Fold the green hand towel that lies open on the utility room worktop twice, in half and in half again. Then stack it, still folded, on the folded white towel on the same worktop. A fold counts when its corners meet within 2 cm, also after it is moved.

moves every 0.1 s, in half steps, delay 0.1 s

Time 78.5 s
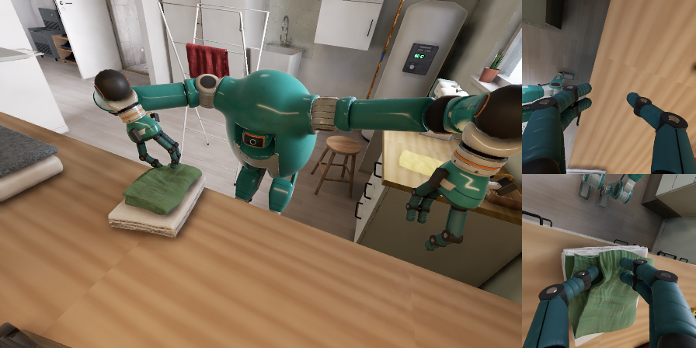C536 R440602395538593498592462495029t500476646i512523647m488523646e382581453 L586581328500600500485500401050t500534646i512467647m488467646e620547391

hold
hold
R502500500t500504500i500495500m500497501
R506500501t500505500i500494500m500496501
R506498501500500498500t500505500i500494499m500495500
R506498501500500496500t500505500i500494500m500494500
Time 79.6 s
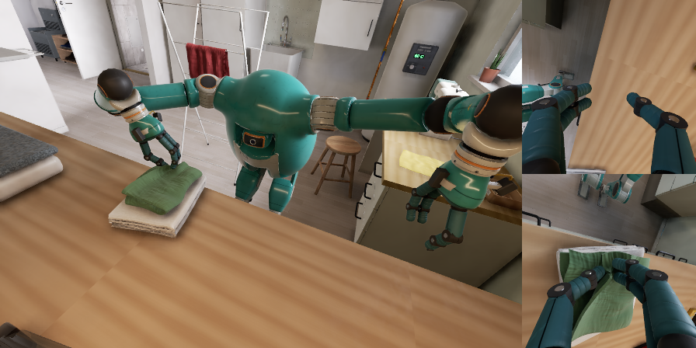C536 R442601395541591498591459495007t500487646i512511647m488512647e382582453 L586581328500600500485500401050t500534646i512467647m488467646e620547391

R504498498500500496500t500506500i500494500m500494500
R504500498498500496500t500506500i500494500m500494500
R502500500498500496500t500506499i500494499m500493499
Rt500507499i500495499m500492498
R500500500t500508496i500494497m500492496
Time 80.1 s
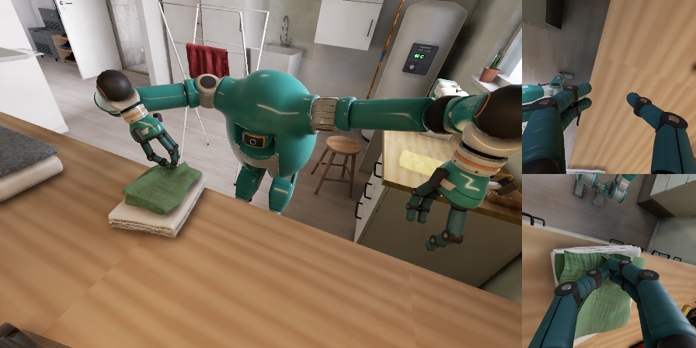C536 R443601395544590497589456495000t500492647i512503647m488508648e382582453 L586581328500600500485500401050t500534646i512467647m488467646e620547391

Rt500521489i500485493m500481491
Rt500531479i500477486m500472484
Rt500534476i500477485m500469482
hold
Rt500531478i500480487
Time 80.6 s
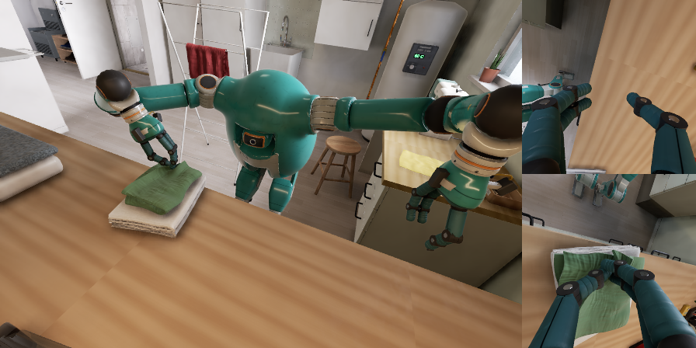C536 R443601395544590497589456495000t500496645i512496644m488507648e382582453 L586581328500600500485500401050t500534646i512467647m488467646e620547391

hold
hold
hold
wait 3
R488496501
R476494504
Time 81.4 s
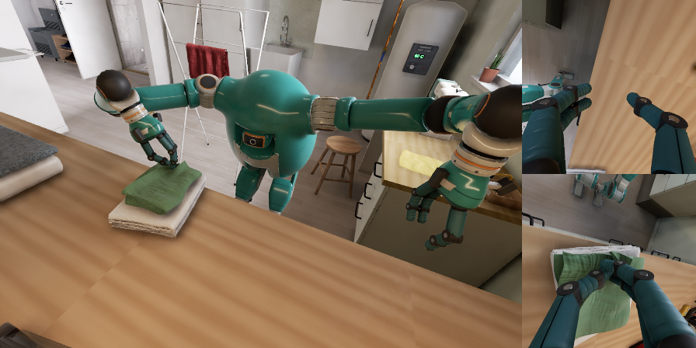C536 R442601395544590497589456495000t500496645i512496644m488507648e382582453 L586581328500600500485500401050t500534646i512467647m488467646e620547391

R469496505
R469498505
R470500503e492492517
R472504503e492492517
R472504503
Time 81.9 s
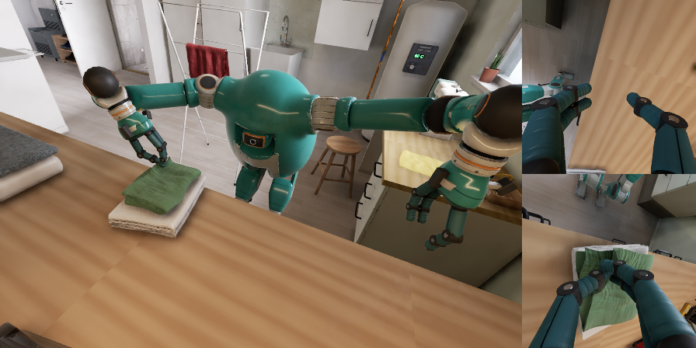C536 R434600396544590497589456495000t500496645i512495644m488507648e380581457 L586581328500600500485500401050t500534646i512467647m488467646e620547391

R474504503
R484502502
hold
hold
hold
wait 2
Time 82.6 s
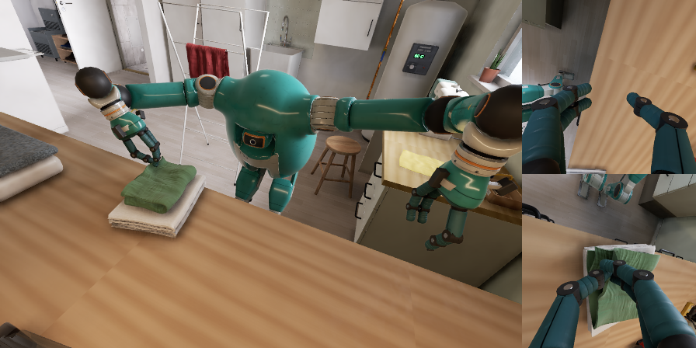C536 R430600397544590497589455495000t500496645i512495644m488507648e379581461 L586581328500600500485500401050t500534646i512467647m488467646e620547391

hold
R492502499499500486500
R486504499499500474500
R486504499499500472500
R488504499499500472500
R488506499499500470500
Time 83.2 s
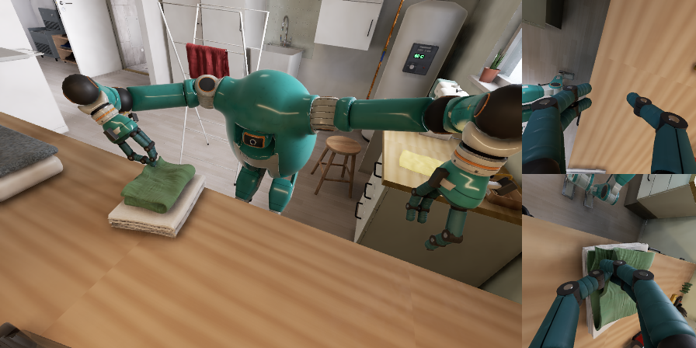C536 R428601396562578496578438496000t500496645i512495644m488507648e378586465 L586581328500600500485500401050t500534646i512467647m488467646e620547391

R486506499499500472500
R492504499500500484500
R498500500
hold
hold
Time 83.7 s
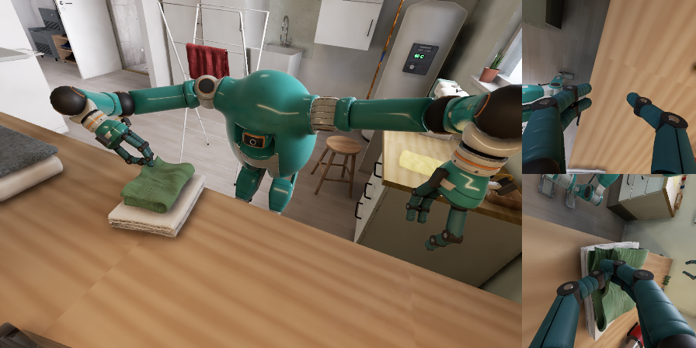C536 R426601396572570496570428496000t500497645i512495644m488507648e377589467 L586581328500600500485500401050t500534646i512467647m488467646e620547391

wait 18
Rt500526482i500486490m500475485
Rt500505494i500506499m500494494
Rt500479501i500529503m500518499
Rt500471502i500534503m500525500
Rt500468502i500531503m500528500
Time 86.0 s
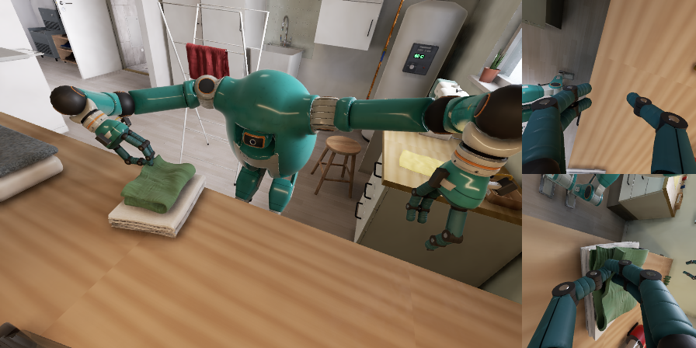C536 R426601396571570496570428496006t500488644i512509645m488514646e377589467 L586581328500600500485500401050t500534646i512467647m488467646e620547391

Rt500482501i500518501m500516500
Rt500494500i500508500m500506500
Ri500503500
R498500500m500499500
R496500500
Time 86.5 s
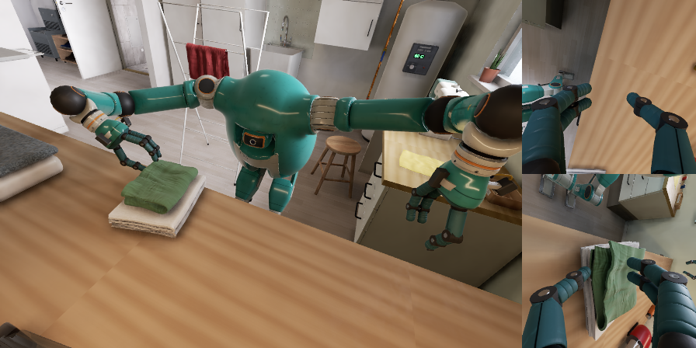C536 R426601396571570496570428496051t500465646i512533647m488534647e377589467 L586581328500600500485500401050t500534646i512467647m488467646e620547391

R492500501
R486500503
R481496504496502504500
R481492506487506513500
R483490508480508522500
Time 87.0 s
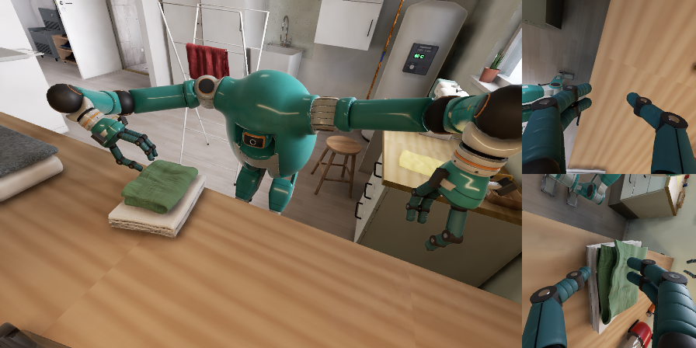C536 R423601397570571493571430497051t500465646i512533647m488533647e377589469 L586581328500600500485500401050t500534646i512467647m488467646e620547391

R487490513480510524500e487468549
R490490517480510522500e488464557
R494492520478510522500
R500490524478510522500
R505490527480510524500
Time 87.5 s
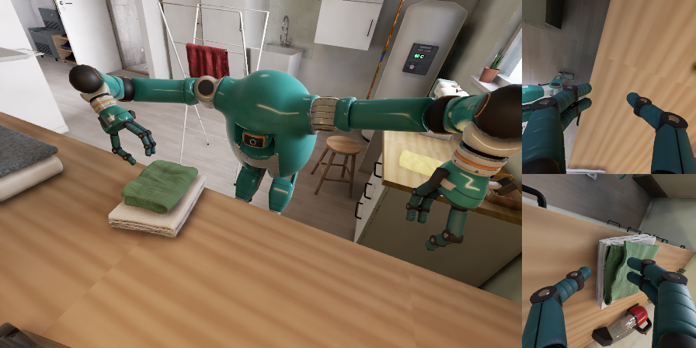C536 R419598401549582469586449502051t500465646i512533647m488533647e374578486 L586581328500600500485500401050t500534646i512467647m488467646e620547391

R509490529480510524500
R509492529478510522500
R509494527480508520500e514448566
R512494525482506518500e508490543
R508494519486506515500e499520526
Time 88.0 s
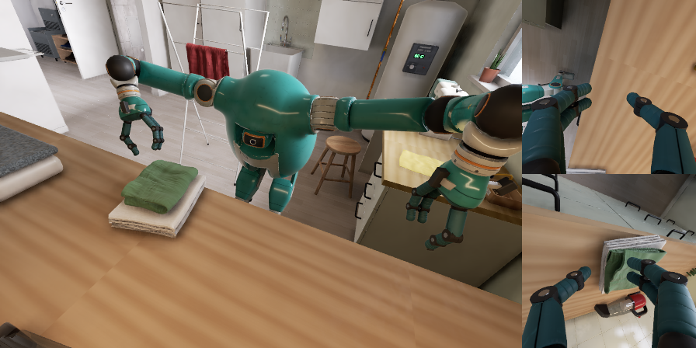C536 R422596408528582450595469503051t500465646i512533647m488533647e376566503 L587581328500600500485500401050t500534646i512467647m488467646e620547391

R501496510493504507500e499516512
Re500504502
hold
R500500500500500500500
hold
hold
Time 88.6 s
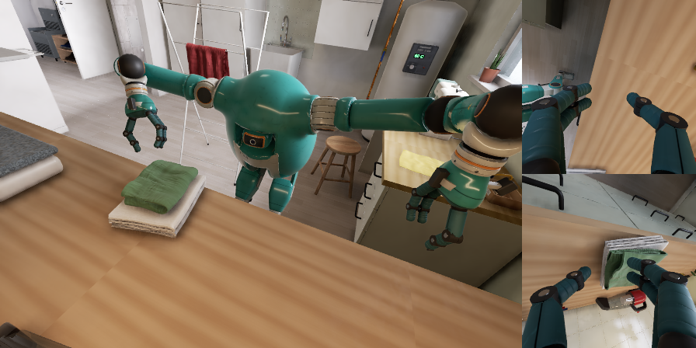C536 R422596409524582447596473502051t500465646i512533647m488533647e376569505 L586581328500600500485500401050t500534646i512467647m488467646e620547391

R505504494509498495500t500505500i500495500m500495500
R501504492517498488500e522402502
R499500488518498486500t500505500i500495500m500495500e544362502
R504502480522498484500t500506500i500495500m500495500e557358477
R509506475526498480500i500495500m500495500
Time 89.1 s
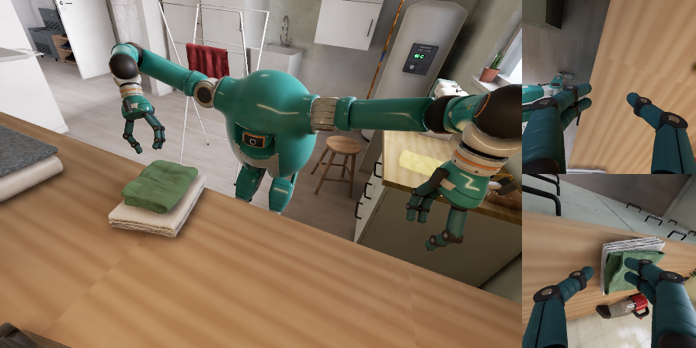C536 R423597408532585458593465500041t500470646i512529647m488529647e384542503 L586581328500600500485500401050t500534646i512467647m488467646e620547391

R509506473528498477500t500508498i500494499m500494499
R506506477528496477500t500502500i500498500m500498500
R506504479526496478500e513488431
R508506481526498478500e507504434
R512510483522498482500t500499500e508506444
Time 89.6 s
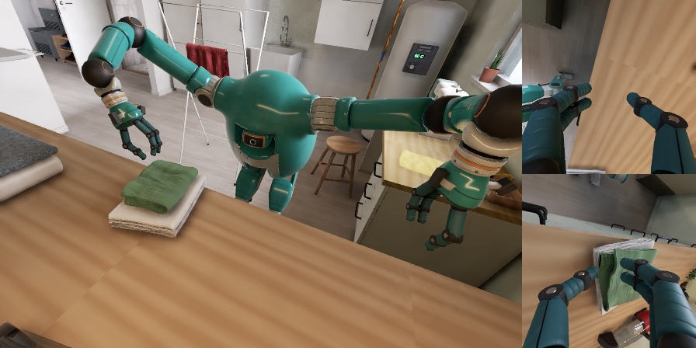C536 R425598401550584481584447491031t500476646i512524647m488524647e391533484 L586581328500600500485500401050t500534646i512467647m488467646e620547391

R518512486515498487500e506508456
R523512490e501510474
R527512493e495512487
R527506495e497508494
R524502496e499504494
